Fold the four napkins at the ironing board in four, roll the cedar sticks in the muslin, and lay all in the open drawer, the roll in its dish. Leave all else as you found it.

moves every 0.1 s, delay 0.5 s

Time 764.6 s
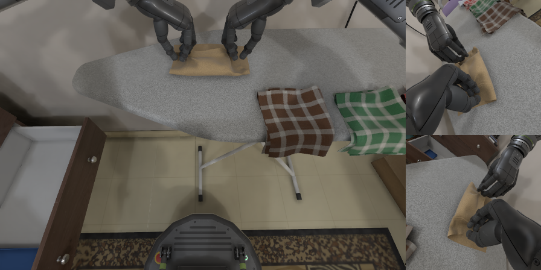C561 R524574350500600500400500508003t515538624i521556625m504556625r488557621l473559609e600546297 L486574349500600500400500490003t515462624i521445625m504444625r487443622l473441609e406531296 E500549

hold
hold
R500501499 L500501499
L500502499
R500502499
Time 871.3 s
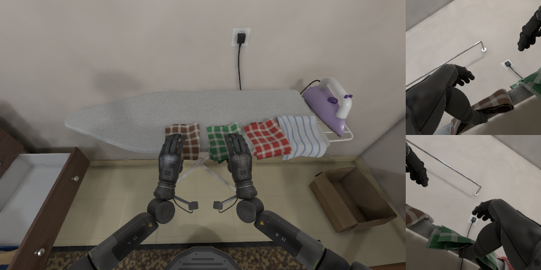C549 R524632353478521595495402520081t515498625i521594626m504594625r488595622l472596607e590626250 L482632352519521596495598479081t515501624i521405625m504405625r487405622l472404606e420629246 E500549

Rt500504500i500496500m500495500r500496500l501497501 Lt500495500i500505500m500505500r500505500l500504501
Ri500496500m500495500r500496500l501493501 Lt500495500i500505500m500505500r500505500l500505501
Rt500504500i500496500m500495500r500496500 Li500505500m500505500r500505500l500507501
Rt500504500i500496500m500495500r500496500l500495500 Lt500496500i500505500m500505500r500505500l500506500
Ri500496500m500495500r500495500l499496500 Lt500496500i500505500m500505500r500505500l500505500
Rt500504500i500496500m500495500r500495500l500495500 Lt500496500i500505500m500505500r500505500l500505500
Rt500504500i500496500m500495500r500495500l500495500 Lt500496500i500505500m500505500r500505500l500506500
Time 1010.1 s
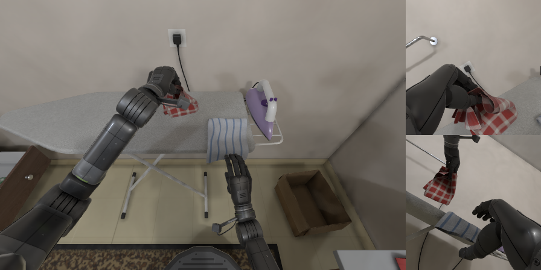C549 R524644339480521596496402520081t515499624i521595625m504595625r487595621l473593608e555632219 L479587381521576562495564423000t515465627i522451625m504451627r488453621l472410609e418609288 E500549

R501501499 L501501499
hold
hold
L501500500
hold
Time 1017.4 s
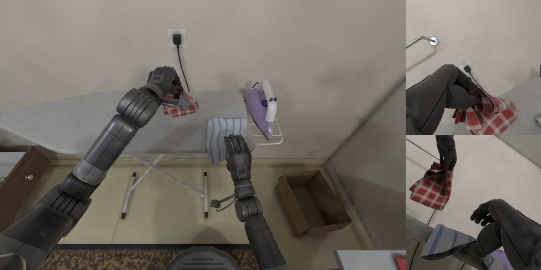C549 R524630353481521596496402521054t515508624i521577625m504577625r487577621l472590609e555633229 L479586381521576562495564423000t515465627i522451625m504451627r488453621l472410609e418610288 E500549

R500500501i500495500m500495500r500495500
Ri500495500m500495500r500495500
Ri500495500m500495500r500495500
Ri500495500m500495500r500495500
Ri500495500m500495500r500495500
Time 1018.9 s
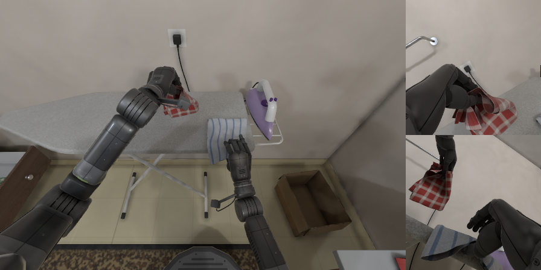C549 R524630353481521596496402521031t515508624i521553626m504554626r488555622l472590609e555633229 L479587381521576562495564423000t515465627i522451625m504451627r488453621l472410609e418610288 E500549

Rt501521497i499493497m501496498
Rm500496499
Rt500511498m500497500
Rt500502500i501500500m500499501
R501502499t500499501i501501501m500500501
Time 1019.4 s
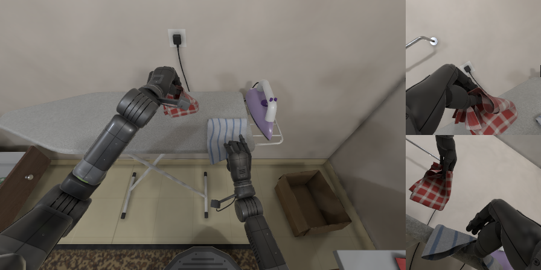C549 R524630353481521596496402521022t515510624i521546624m504548625r488548622l472590609e555633229 L479586381521576562495564423000t515465627i522451625m504451627r488453621l472410609e418610288 E500549

R501503499t500500501
R501504499t500502500
R500504499
R500503499
R500504499
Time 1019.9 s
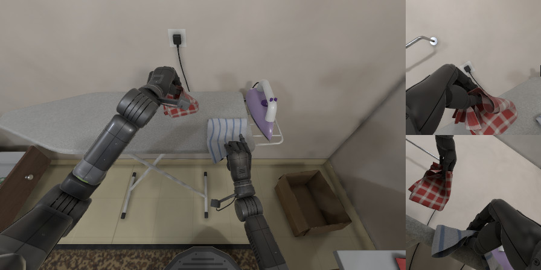C549 R524630353481521596496402521001t516527623i520542622m504544624r488547622l472590609e555633229 L479587381521576562495564423000t515465627i522451625m504451627r488453621l472410609e418610288 E500549

hold
R500503499
R500503499
R501504499
R501504499
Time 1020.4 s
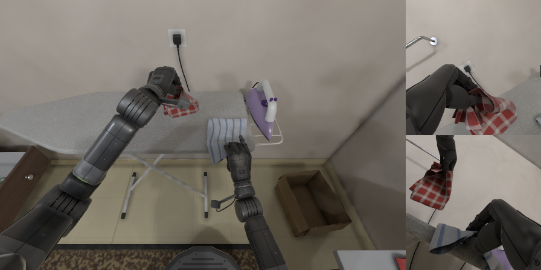C549 R524631353481521596496402521002t516526624i521542623m504544624r488547622l472590609e556633229 L479587381521576562495564423000t515465627i522451625m504451627r488453621l472410609e418610288 E500549

hold
R500504499500500499500
R500504499
R500505499t500502500
hold
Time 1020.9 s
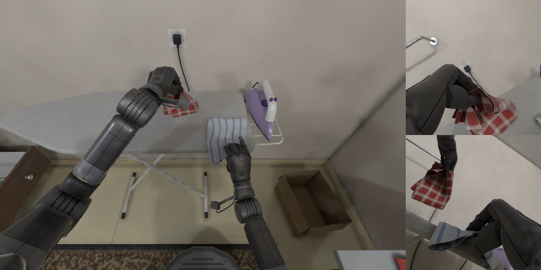C549 R524632352481521596496402520002t516527623i521542623m504544624r488547622l472590609e556633229 L479587381521576562495564423000t515465627i522451625m504451627r488453621l472410609e418610288 E500549

R501503500t500502500
R501503500
R501503499
R500503499
R500503499
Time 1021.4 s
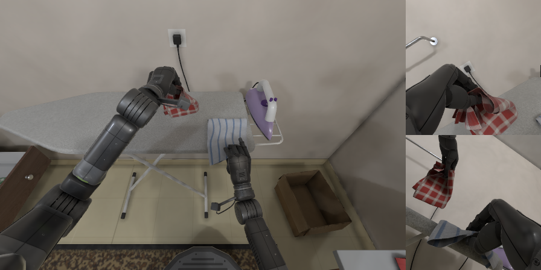C549 R524633352481521596496402520002t516527623i521543623m504544624r488547622l472590609e556633229 L479587381521576562495564423000t515465627i522451625m504451627r488453621l472410609e418610288 E500549

R500504499
hold
R500503499500499500500
hold
R501503500
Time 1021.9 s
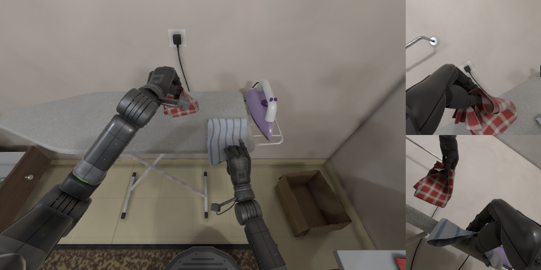C549 R524634351481521596496402520002t516527624i521543623m504544624r488547622l472590609e556633229 L479587381521576562495564423000t515465627i522451625m504451627r488453621l472410609e418610288 E500549

hold
hold
R500501500
hold
hold
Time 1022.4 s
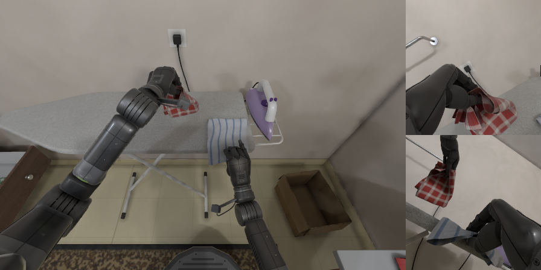C549 R524635351480521596495402520002t516527624i521543623m504544624r488547622l472590609e556633229 L479587381521576562495564423000t515465627i522451625m504451627r488453621l472410609e418610288 E500549

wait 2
R500499499
R500497499
R501495499499500500500
R501493499
R501491499498501500500
R500490500498501500500
R500489501497500500500
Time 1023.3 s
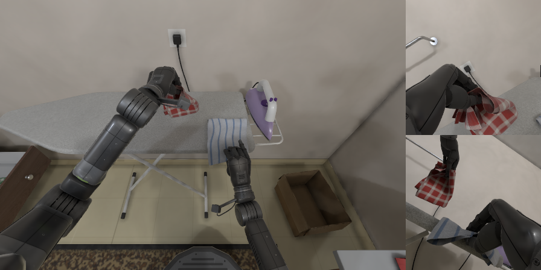C549 R524635351480521596495402520002t516527624i521543623m504544624r488547622l472590609e557633229 L479587381521576562495564423000t515465627i522451625m504451627r488453621l472410609e418610288 E500549

R501489501497500499500
R501489502496500499500
R500490503496500499500
R500490503496500500500
R500491503497500500500
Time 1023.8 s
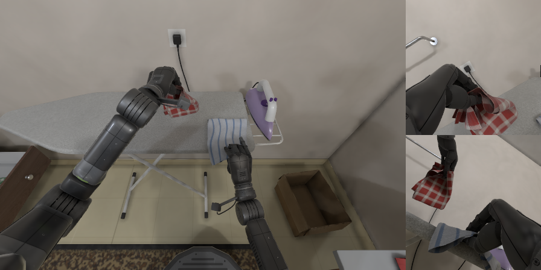C549 R524630351481524595496403523002t516527624i521543623m504544624r488547622l472590609e556633227 L479587381521576562495564423000t515465627i522451625m504451627r488453621l472410609e418610288 E500549

R501493503498500500500
R501495502498500499500
hold
R500500500
hold
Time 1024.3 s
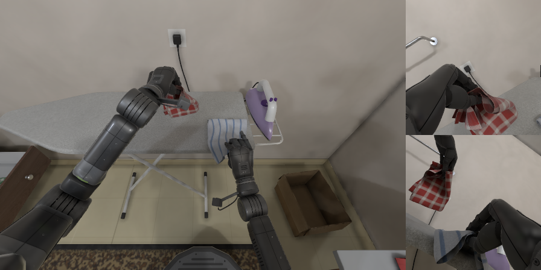C549 R524625352481530593494405530002t516527624i521543623m504544624r488547622l472590609e556633226 L479587381521576562495564423000t515465627i522451625m504451627r488453621l472410609e418610288 E500549

hold
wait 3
R501498501499500501500
R501495503498500501500
R501491505496500501500
R500488507494500500500
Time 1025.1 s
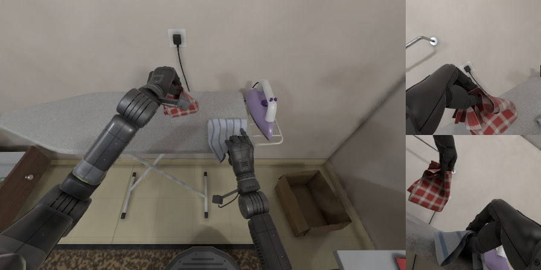C549 R524623353482533593493406532002t516527624i521543623m504544624r488547622l472590609e555633226 L479587381521576562495564423000t515465627i522451625m504451627r488453621l472410609e418610288 E500549

R500485508493500501500
R500484509493500501500
R501483510493500501500
R501483510492500501500
R501483510492500501500e499501519
R501484510493500501500e504501522
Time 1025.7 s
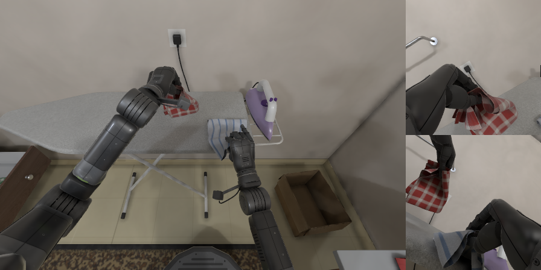C549 R524620355481537591494407537002t516527624i521543623m504544624r488547622l472590609e554633228 L479587381521576562495564423000t515465627i522451625m504451627r488453621l472410609e418610288 E500549

R501484511494500501500e507501524
R501485511494500501500e507500526
R501484512494500500500e510499528
R500485512494500500500e513498530
R500485512495500500500e514496531
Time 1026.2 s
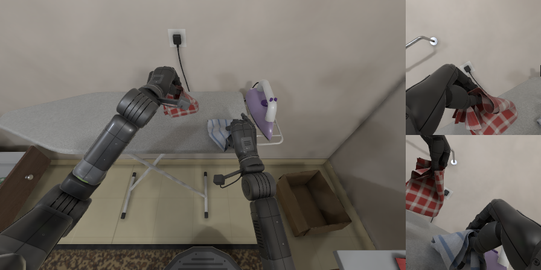C549 R524611359480549585496413549002t516527624i521543623m504544624r488547622l472590609e551633234 L479587381521576562495564423000t515465627i522451625m504451627r488453621l472410609e418610288 E500549

R501486512495500500500e516495531
R500485512495500500500e517493533
R500485512495500500500e518491534
R500485512495500500500e518489534
R501485512495500500500e518487534
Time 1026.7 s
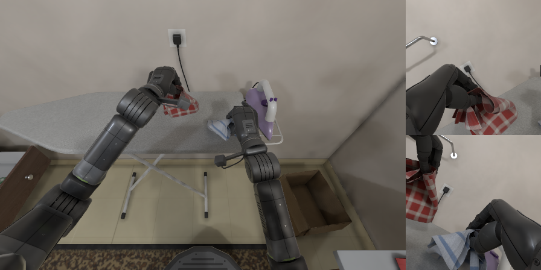C549 R524603365480558579496419558002t516527624i521543623m504544624r488547622l472590609e556633247 L479587381521576562495564423000t515465627i522451625m504451627r488453621l472410609e418610288 E500549

R500485511495500500500e518485534
R500485511496500500500e518484533
R500484510496500500500e517482532
R500484510496500500500e516481531
R501483510496500500500e509481528
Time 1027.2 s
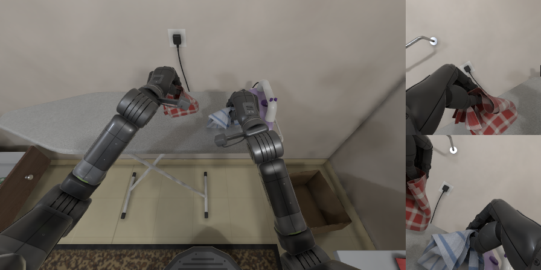C549 R524596371480564574496424565002t516527624i521543623m504544624r488547622l472590609e564630263 L479587381521576562495564423000t515465627i522451625m504451627r488453621l472410609e418610288 E500549

R500484509496500500500
R500484508496500500500
R500487507497500500500
R500489506498499500500 L500501499
R500492504498499500500
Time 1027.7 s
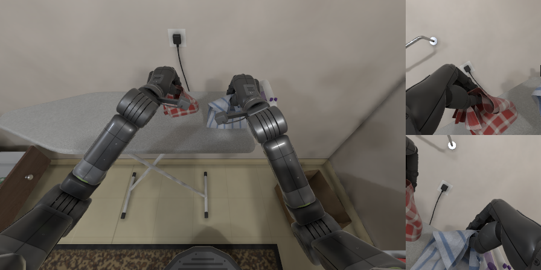C549 R524588377480570568497430571002t516527624i521543623m504544624r488547622l472590609e573622278 L479587381521576562495564423000t515465627i522451625m504451627r488453621l472410609e418610288 E500549

R500496501499500500500
R500499499
hold
hold
hold
